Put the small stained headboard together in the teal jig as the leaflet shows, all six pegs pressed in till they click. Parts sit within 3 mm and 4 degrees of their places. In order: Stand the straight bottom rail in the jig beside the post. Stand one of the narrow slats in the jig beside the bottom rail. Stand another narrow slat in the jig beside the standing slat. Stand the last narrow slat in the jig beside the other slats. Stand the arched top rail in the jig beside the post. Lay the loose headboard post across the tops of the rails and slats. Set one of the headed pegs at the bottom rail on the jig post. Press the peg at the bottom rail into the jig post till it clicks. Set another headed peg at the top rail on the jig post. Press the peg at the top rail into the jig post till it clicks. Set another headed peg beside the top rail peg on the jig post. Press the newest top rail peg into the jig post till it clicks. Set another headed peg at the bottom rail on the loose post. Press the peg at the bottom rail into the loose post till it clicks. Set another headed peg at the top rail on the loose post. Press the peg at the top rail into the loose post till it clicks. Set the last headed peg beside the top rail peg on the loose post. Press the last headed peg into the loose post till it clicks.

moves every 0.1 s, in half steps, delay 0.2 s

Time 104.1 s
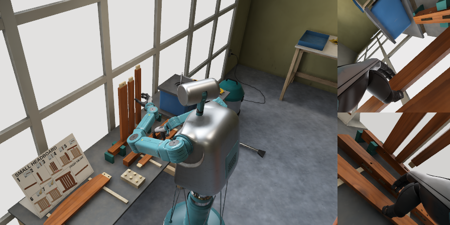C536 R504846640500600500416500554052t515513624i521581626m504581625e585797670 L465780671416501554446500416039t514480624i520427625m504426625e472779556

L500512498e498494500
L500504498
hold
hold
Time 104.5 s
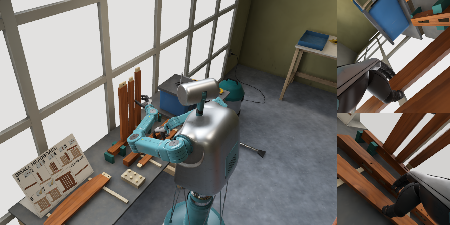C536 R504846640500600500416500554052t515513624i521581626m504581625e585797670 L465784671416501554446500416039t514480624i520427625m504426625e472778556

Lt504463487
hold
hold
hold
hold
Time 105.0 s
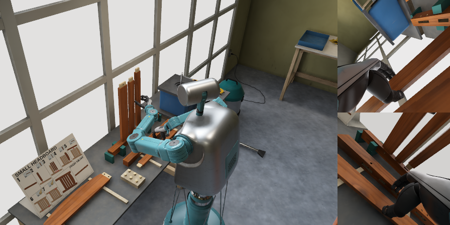C536 R504846640500600499416500554052t515513624i521581626m504581625e585797670 L465784671416501554446500416039t515480624i520427625m504426625e472778556

hold
R500518500 L496500501
R502540500502500500500 L492502502
R502554500 L494506501
R502556500 L498512500
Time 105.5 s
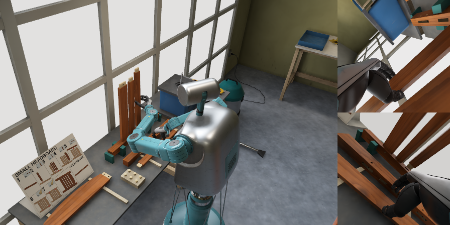C536 R504850640500600500416500554052t515513624i521581626m504581625e586799669 L465784671416501554446500416039t515480624i520427625m504426625e472778556

R502550500 L502516500
R500538498 L502516500
R500520500 L502518500
L502520500500498502500
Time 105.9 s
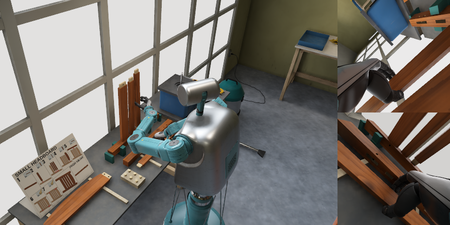C536 R505860640500600500416500554052t515513624i521581626m504580625e587802666 L465787671416501555445500416039t515480624i520427625m504426625e473780556

R500502502m500501500 L504522499
L504520499500498502500
L502516500
Rm500502500 L502512500
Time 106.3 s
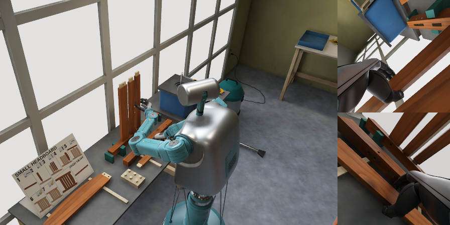C536 R505861640500600501416500554052t515513624i521581626m504580625e587802666 L465792671416500554446500416039t515480624i520427625m504426625e475783556

L502508500
hold
hold
Rt500503500i500497500m500498500 Lt502471492i500519496m500511497
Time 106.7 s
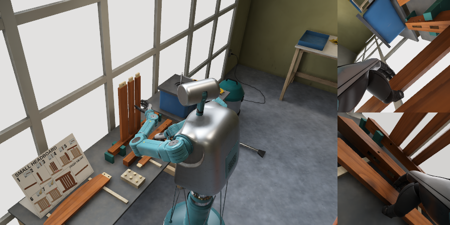C536 R505861640500600501416500554052t515513624i521581626m504581625e587802665 L465793671415500553447500415039t515480624i520427625m504426625e476784555

Rt500505500i500495500m500495500 Lt500490498i500507499m500504499
Rt500505500i500495500 Lt500501500i500499500m500499500
Rt500504500i500499500m500495500 Lt500501500m500499500
Rt500504500m500495500 Lt500501500i500498500m500498500
Rt500499500i500499500m500500501 Lt500501500i500498500m500498500
Rt501513498i500489498m500496499 Lt500506500i500494500m500494500
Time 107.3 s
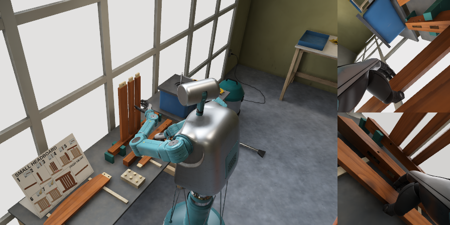C536 R504861640500600501416500554043t515518625i521577626m504576625e587802666 L465793671415499553447500415044t515483625i521424625m504424626e476784555

Rt502527493i499480496m500491497 Lt500506500i500493500m500494500
Rt503537488i499475493m500487496 Lt500504500i500496500m500497500
Lt500501500i501500500
R500498500t504537487i499474493m501486496 L500500500t500499500i500502500
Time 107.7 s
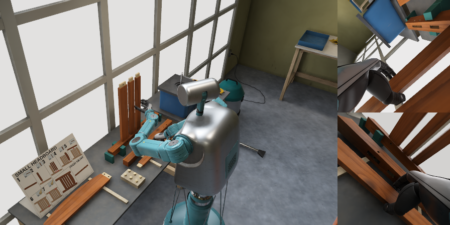C536 R505861640500600500416500554039t515520624i521574625m504575625e587802666 L465793671415499553447500415055t515488625i521418625m504418626e476784555

R500492500 L502494500
R500484500 L505484497
R498474500 L509470494
R498470500 L512462491
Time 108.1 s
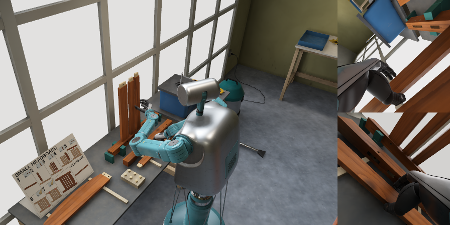C536 R505860640500600500416500554038t515520624i520574626m504574625e587802666 L466792671415499553447500415053t515487625i521420625m504419626e475784555

R500474500 L518460488e484478499
R502484500e493492508 L525464482
R500492500 L529474481
L527484482
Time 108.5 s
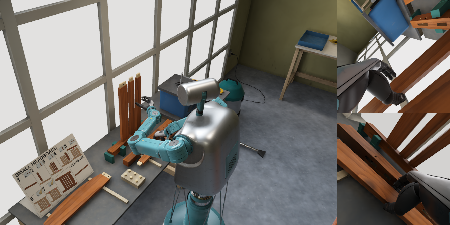C536 R505855640500600500416500554038t515520624i520574626m504574625e586801667 L470784668415499553447500415053t515487625i521420625m504419626e472780555

R500498500
L505500497
hold
hold
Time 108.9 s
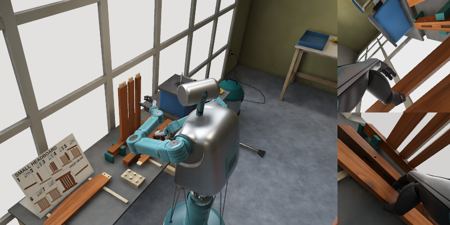C536 R504855640500600500416500554038t515520624i520574626m504574625e586800668 L473782666415500553447500415053t515487625i521420625m504419626e472780554

hold
L494506481501496496500t500506500i500494500m501495500
L489514459502492489500t500511500i500488500m501489500
L480522437504486483500t500516500i500484500m500485500
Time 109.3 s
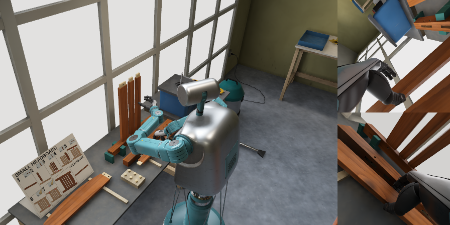C536 R505855640500600500416500554038t515520624i520574626m504574625e586800668 L473782665415500553447501415055t515488625i521419626m504418626e471781553

L475528422505482476500t500517499i500486500m500483499
L468534411507480474500t500517497i500484497m500483498e484536434
L465536405506480472500t500517494i500483494m500482495
L461536406506480472500t500514494i500487494
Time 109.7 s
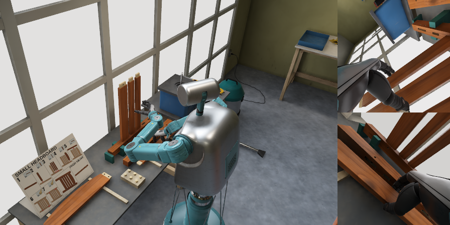C536 R504855640500600500416500554038t515520624i520574626m504574625e586800668 L468789649411512543458511410095t515508624i521399625m504398625e468788542

R500498500500502500500 L457536407506478470500t500508496
R502486502499506506500 L453536408508478470500e494524424
R503472505499508513500 L453536408508478472500e493518422
R504456509498514521500 L452536410506478472500e495514421
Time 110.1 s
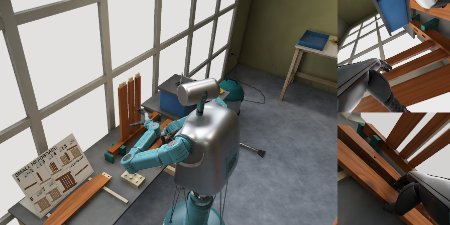C536 R505854640499600500417499556038t515520624i520574626m504574625e587800668 L459797629410530531475523406096t515521618i521386619m504385621e466794526

R503446514496518528500 L450536413506478470500e500510422
R500442518494520530500 L446536413506478470500e501502420
R496444519495522532500 L446536411506478472500e501496420
R494446522495522532500 L444536414506478472500
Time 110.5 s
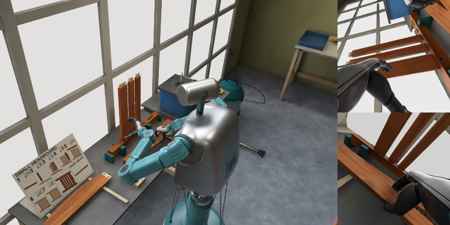C536 R504843643481598498425487565038t515520624i520574626m504574625e593798669 L449805609414548519496530405096t515521618i521386619m504385621e466796509

R493446524497522531500 L443536414506478470500
R491448524497522531500 L441536415506478470500
R489450525495522532500 L441536415506478470500
R487452527495522534500 L439538417506478470500e504466432
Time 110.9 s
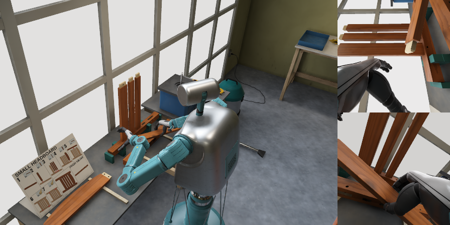C536 R502832648459591500442474577038t515520624i520574626m504574625e598798669 L437813591424565509517533407096t515521618i521386619m504385621e467794492

R487454527495522534500 L439538417506478470500e502462436
R489454527497522531500 L439538415506478470500e505462440
R489452527497522531500 L437538416506478470500e506462443
R490450529495522534500 L437536416506478472500
